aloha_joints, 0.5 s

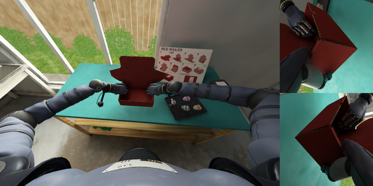R joints 72 46 -100 105 56 -25 -25, 544 -93 890, 52 -1 -85, 3 100 1, 3, tips 15 39 123, 18 57 124, 3 57 123, -13 57 123, -27 58 109. L joints 48 48 -66 101 -106 39 119, 552 128 891, 53 -4 -85, 5 100 -2, 3, tips 14 -37 122, 17 -55 123, 5 -56 123, -13 -56 121, -27 -58 109. Torso joints 745. Base. Head 0 53. Camera 125 0 1448, 60 0 -80, 0 -100 0
[0.835, 0.842, -1.160, 1.770, -1.856, 0.678, 2.071, 0.04, 0.014, -0.037, 0.122, 0.017, -0.055, 0.123, 0.005, -0.056, 0.123, -0.013, -0.056, 0.121, -0.027, -0.058, 0.109, 1.259, 0.799, -1.743, 1.824, 0.978, -0.442, -0.439, 0.03, 0.015, 0.039, 0.123, 0.018, 0.057, 0.124, 0.003, 0.057, 0.123, -0.013, 0.057, 0.123, -0.027, 0.058, 0.109, 0.745, 0.000, 0.000, 0.000, 0.000, 0.921]

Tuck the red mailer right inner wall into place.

[0.782, 0.720, -1.186, 1.570, -1.783, 0.603, 1.868, 0.00, 0.017, -0.072, 0.103, 0.019, -0.039, 0.116, 0.005, -0.049, 0.120, -0.012, -0.049, 0.118, -0.027, -0.057, 0.109, 1.120, 0.772, -1.725, 1.699, 0.863, -0.356, -0.411, 0.00, 0.019, 0.075, 0.103, 0.020, 0.036, 0.113, 0.004, 0.047, 0.118, -0.013, 0.057, 0.123, -0.027, 0.058, 0.109, 0.745, 0.000, 0.000, 0.000, 0.000, 0.921]
